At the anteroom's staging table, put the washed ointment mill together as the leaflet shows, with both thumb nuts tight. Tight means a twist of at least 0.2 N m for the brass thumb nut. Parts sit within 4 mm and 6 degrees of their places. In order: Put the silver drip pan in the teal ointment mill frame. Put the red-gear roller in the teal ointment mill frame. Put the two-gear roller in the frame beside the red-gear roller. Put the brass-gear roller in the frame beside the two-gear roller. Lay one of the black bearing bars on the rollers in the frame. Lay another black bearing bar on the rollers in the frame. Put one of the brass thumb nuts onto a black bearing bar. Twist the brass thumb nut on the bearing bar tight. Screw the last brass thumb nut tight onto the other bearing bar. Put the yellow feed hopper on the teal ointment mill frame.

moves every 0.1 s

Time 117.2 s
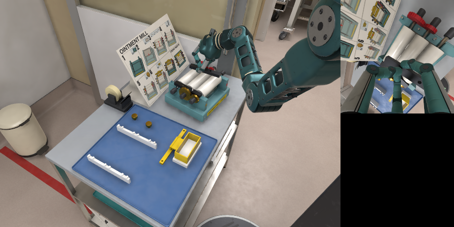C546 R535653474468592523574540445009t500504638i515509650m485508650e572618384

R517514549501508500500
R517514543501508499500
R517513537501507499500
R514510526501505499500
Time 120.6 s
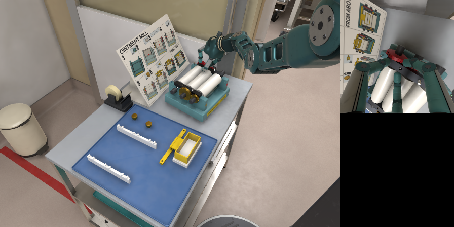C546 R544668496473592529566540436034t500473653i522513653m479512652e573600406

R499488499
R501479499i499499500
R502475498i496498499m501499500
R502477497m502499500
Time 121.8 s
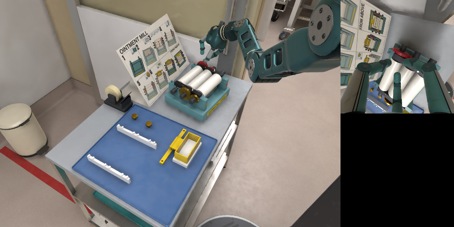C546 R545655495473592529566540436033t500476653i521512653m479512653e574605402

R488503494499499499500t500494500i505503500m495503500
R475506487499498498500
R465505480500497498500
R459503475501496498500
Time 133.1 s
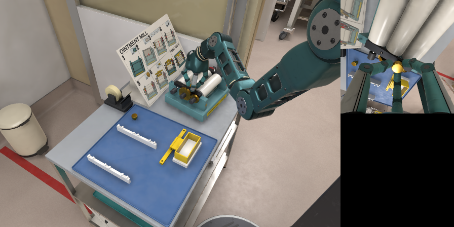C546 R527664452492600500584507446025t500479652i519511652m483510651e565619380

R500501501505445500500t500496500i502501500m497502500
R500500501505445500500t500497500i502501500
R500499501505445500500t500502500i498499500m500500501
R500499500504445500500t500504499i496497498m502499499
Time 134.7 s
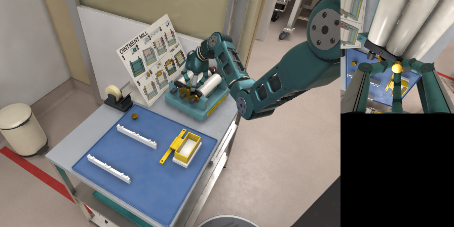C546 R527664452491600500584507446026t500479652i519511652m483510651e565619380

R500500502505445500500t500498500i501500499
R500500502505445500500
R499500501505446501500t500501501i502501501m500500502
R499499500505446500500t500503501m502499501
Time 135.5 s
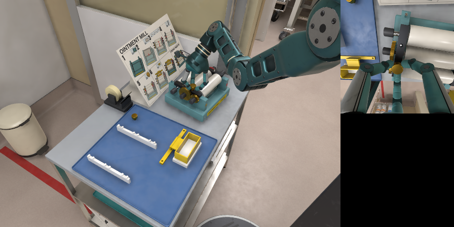C546 R527665453491600500591508541022t500482651i516509651m483510652e563610395

R500499499495555500500t500513493i483490490m520488488
R500499499495555501500t500517491i479488487m524486485
R500499499495556501500t500513493i483490490m519489489
R500499499495555500500t500504498i494497498m507496497
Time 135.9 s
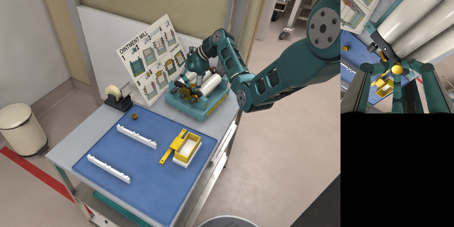C546 R527665453491600500591508460021t500482651i516509650m483510652e565618382

R499499498496551500500t500499500i501500500m499500500
R499499499499532500500t500499500i501501500
R499499499500512500500t500498500i501501500m498501500
Rt500498500i501501500m498501500
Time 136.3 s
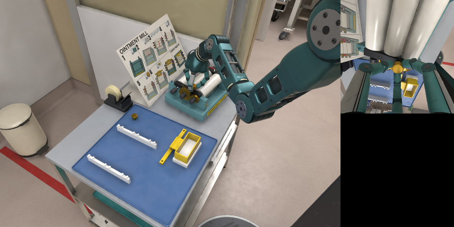C546 R527664452491600501561506421025t500480651i519511651m482511652e564621377

Rt500498500
hold
hold
R500501500502477500500
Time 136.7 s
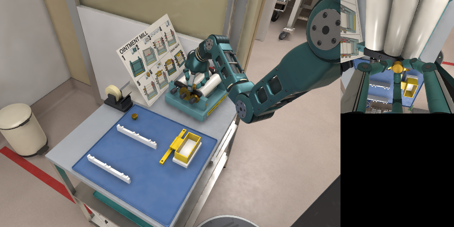C546 R527664452491600500565506424029t500478651i520511651m480511652e564621377

R500501500504454500500
R501500501505446500500
R501499501505445500500
R500499501505445500500
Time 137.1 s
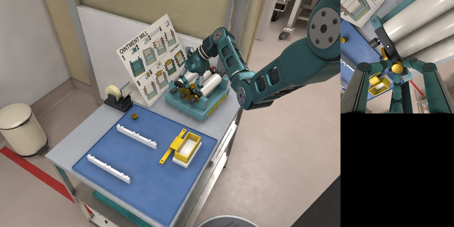C546 R527664452491600501600509496029t500478651i520511651m480512652e565617386

R499499501505445500500t500500501i500500501m502499500
R500500501505445500500t500502501i498499501m503498500
R500500500504453500500t500503501
R499499500500492500500t500501500i499500500m501500500
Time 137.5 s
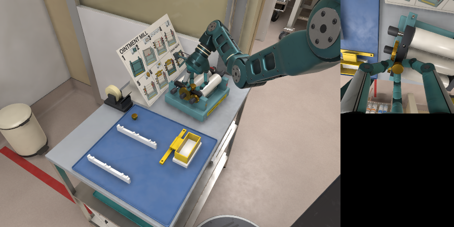C546 R527664452491600501579507561026t500480652i519511652m481511653e562607398

R500499501496533500500t500506497i492495496m509495496
R501500500495551500500t500511494i485491492m517490491
R500500499495555500500t500514493i482490490m520489489
R500499499496555500500t500516492i480489488m522487487
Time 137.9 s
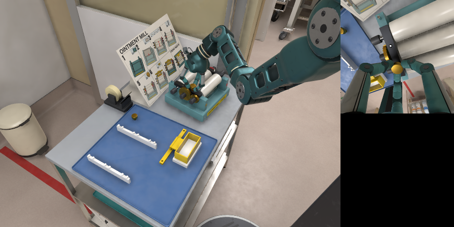C546 R527665453492600500599508490021t500481651i516509651m483510652e565614389

R499499499496555500500t500512494i485491491m517490490
R499499499496555501500t500504498i495497497m506497497
R499499499497548501500t500499500i501500500m499500500
R499499499500509500500t500498500i501501500m499501500
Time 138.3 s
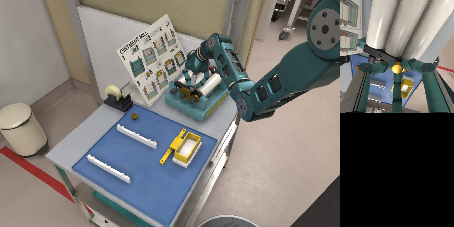C546 R527664452491600500569507428024t500480651i518510651m482510652e564620378

R499500499503467499500t500498500i502501500m498501500
R500501500505449499500t500498500i501501500m497501500
R500500502505445500500t500498500
R500499501505445500500
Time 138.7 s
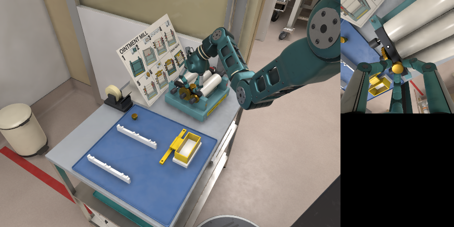C546 R527664452492600501600508496029t500478651i520511651m480511652e565616386

R500499501505445500500t500501501i500500501m502499500
R500500500505445500500t500503501i498499501m503498500
R500499500504453500500
R500499501500492500500t500502499i497498499m503498499
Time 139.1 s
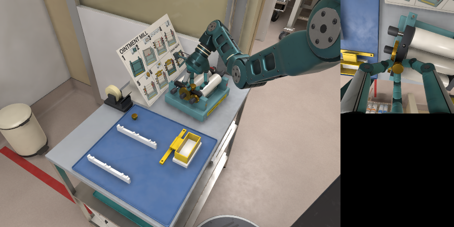C546 R527664452491600501579506561026t500480652i519511652m482511652e562607398

R500500501496533500500t500509496i487493494m513493494
R500500500495551500500t500513493i483490490m518489489
R500500499495555501500t500516492i481489489m521488487
R499499499495556501500m521488487
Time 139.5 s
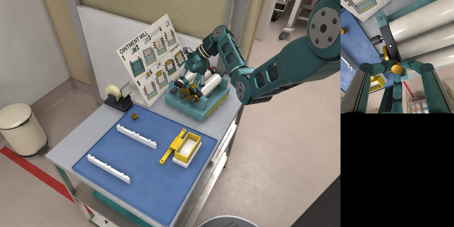C546 R527665453491600500599509490021t500481651i516509651m483510651e565615389

R499499499495556500500t500512494i486492492m516491491
R499499499496555500500t500504499i495497498m506497498
R499499499497547500500t500499500i501500500m499500500
R499499499500509500500t500498500i501501500m499501500
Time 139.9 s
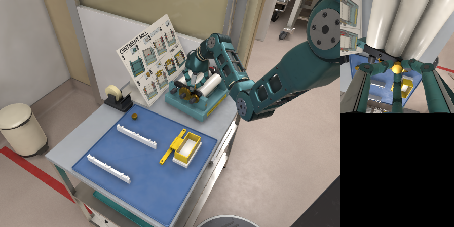C546 R527664452491600500570506429024t500480652i518510651m482510652e564620378

R499500499504468500500t500498500i501501500m498501500
R500501500505449500500t500498500i501501500m498501500
R500500501505445500500t500498500m498501500
R500499501505445500500
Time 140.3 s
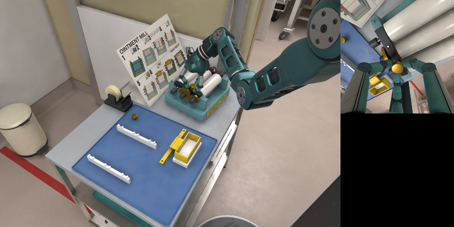C546 R527665452491600501600509496029t500478652i519511652m480511652e565616386

R500499501505445500500t500501501i499500501m502499501
R500500501505446500500t500503501i498499501
R499499501504454500500t500501500i500500501m501500500
R499499500500491500500t500507497i490494496m510494495
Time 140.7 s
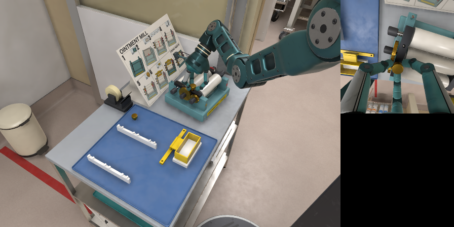C546 R527664452491600501579507561027t500479652i519511653m481511653e562607398

R500500500497533500500t500514493i481489490m520489489
R501500500495552500500t500518491i477487485m525485484
R500499499495554500500
R500499499495555500500t500516492i480488487m523487486
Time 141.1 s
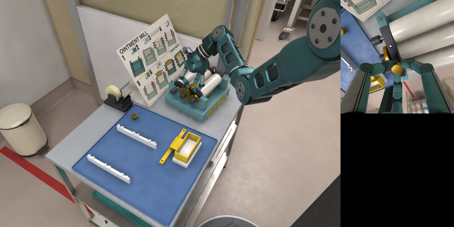C546 R527665453492600500599508490021t500482651i515509651m483510652e565615389

R500499498495555501500t500512495i485491492m517490491
R500499498496555501500t500504499i495497498m506496498
R499499498496551500500t500499500i501500500m499500500
R499499498498532500500t500499500
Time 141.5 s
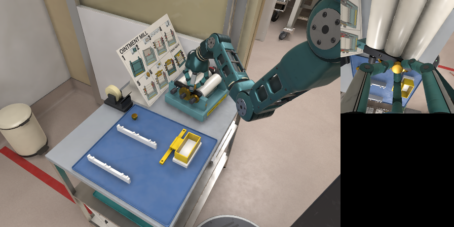C546 R527664453491600500565506424024t500481652i517510652m482510653e564620378

R499500499t500498499i501501499m498501499
R499501500500502500500t500498499i501500499
Rt500497500m497502500
R500500500501496500500t500498500i501500500m498501500
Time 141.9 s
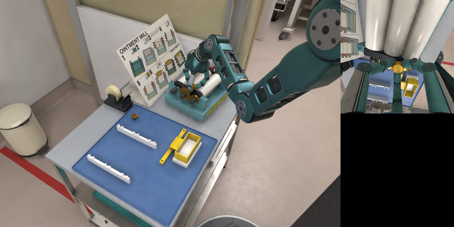C546 R527664453490600500562506422029t500478651i519511651m480512652e564621377

R501500499502477499500
R501500499504457499500
R500500501505448500500
R500500502505446500500m499500500
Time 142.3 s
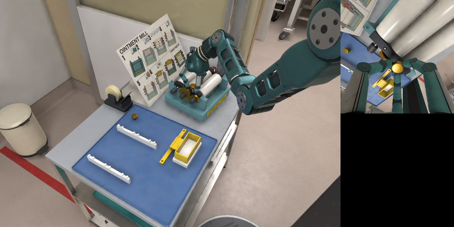C546 R527665452491600501596508475030t500477651i520511651m479512652e565618382

R500500502505445500500
R500499501505445500500t500499501i500500501m501499500
R500499500505445500500t500502501i498499501m503498500
R500499500504453500500t500502501
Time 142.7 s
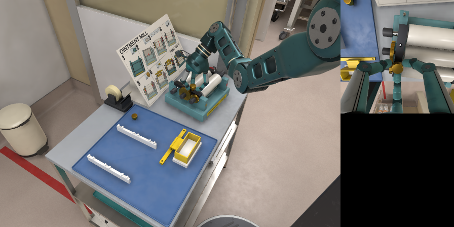C546 R527664452491600501584507555028t500478652i519511652m481511652e563609395

R499499500500492500500t500503501i497498501m503498501
R500500501496533500500t500503499i495497498m504498498
R501500500495551500500t500511495i485491492m516491492
R500499499495555500500t500513493i483490489m518489489
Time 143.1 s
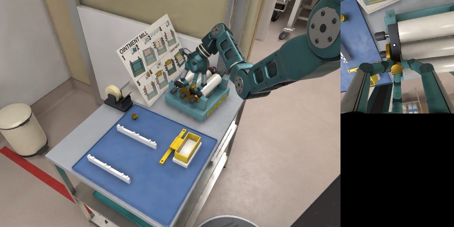C546 R527665453492600500599508511022t500481651i516509651m483510651e564612392

R499500499495555501500i484491491m516491491
R499499499496555501500t500510495i486492492m514492492
R499499498496555500500t500503499i496497498m505497498
R499499499497548500500t500499500i501500500m499500500
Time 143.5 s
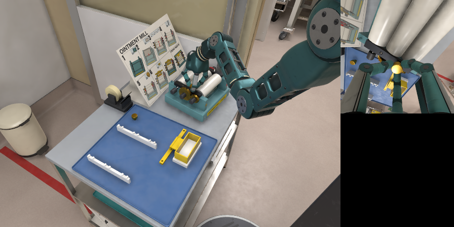C546 R528665453491600500575507434022t500481651i516509651m483510652e565620380

R499499499500508500500t500498500i501501500m499501500
R499500499503467500500t500498500i502501500m498501500
R500500500505449500500t500498500i501501500m497502500
R500500502506446500500t500498500
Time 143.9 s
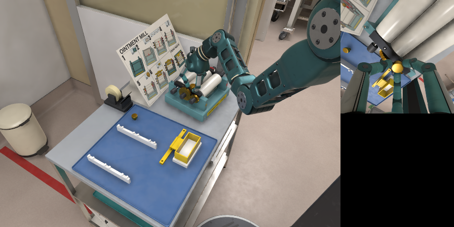C546 R527664452491600501597509476029t500478652i520511652m481511652e565618383

R500500502505446500500
R500499501505445500500t500501501i499500501m501499501
R499499500505445500500t500503501i497498501m503498501
R499499500504453500500
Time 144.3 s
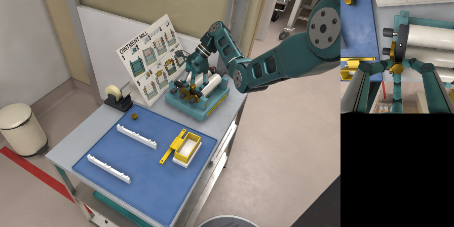C546 R527664452491600501584507554027t500479652i519511653m481511653e563609396

R500499501500492500500t500503499i495497498m504498498
R500500501496533500500t500509496i487492493m513492493
R500500499495551500500t500501500i499500500m502499500
R500499498495555500500t500502499i497498499m504497498
